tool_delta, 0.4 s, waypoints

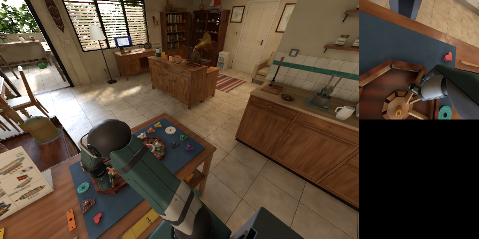R -397 736 392, -18 76 63, 9 65 -76, 0, tips 36 50 119, 20 47 121, 5 40 64. Base. Camera 1650, 0 61 79, 100 0 0

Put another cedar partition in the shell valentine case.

R501505504500500500500t497502499i500498499m500500500 B500500500
